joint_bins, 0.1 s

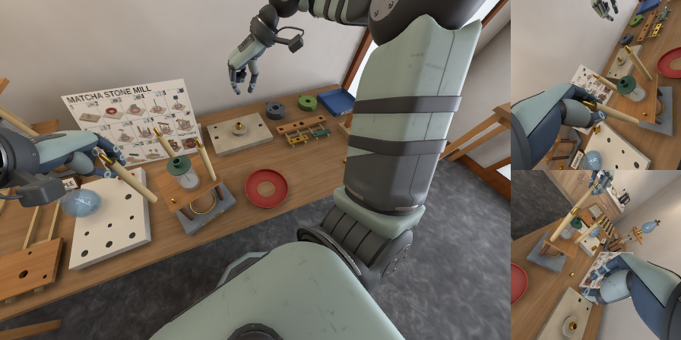R joints 153 16 -18 77 -69 -56 -33, 494 -236 361, 0 0 -100, 28 96 0, 10, tips 13 23 105, 13 55 105, 5 36 62, -8 34 55. L joints 155 44 74 125 61 -24 -27, 388 98 370, 2 -2 -100, -85 53 -3, 11, tips 13 -36 104, 18 -61 107, 4 -57 107, -8 -34 55. Torso joints 691. Base. Head -32 57. Camera 113 -37 630, 46 -28 -84, -52 -85 0

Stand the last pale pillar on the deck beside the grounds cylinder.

128 128 128 128 128 128 128 30 128 128 128 128 128 128 128 128 128 128 128 128 126 123 129 131 124 133 133 0 128 128 128 128 128 128 128 128 128 128 128 128 128 128 128 128 128 128
